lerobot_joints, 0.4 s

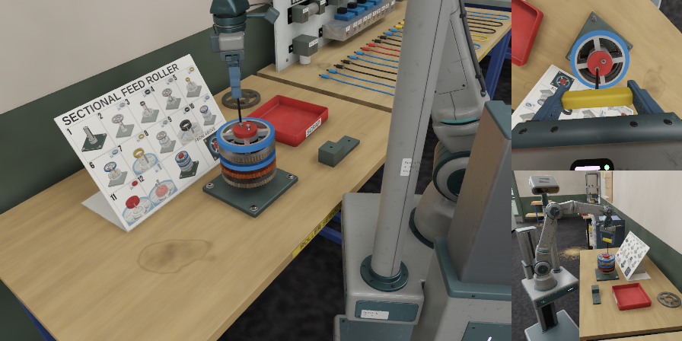R joints -76 16 -7 86 2 79 151, 221 463 289, -1 0 -100, -99 -15 1, 89. Torso joints 459. Base. Camera -630 281 682, 79 15 -59, 13 -99 -7
{"j1.pos": -76.3, "j2.pos": 15.8, "j3.pos": -7.2, "j4.pos": 85.7, "j5.pos": 2.3, "j6.pos": 78.8, "j7.pos": 150.5, "grip.pos": 81, "t1.pos": 458.8, "forward.pos": 0.0, "left.pos": 0.0, "turn_left.pos": 0.0}

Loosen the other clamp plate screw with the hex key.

{"j1.pos": -75.3, "j2.pos": 16.0, "j3.pos": -6.0, "j4.pos": 86.8, "j5.pos": 1.9, "j6.pos": 77.5, "j7.pos": 143.7, "grip.pos": 72, "t1.pos": 458.8, "forward.pos": -0.1, "left.pos": 0.0, "turn_left.pos": 0.0}
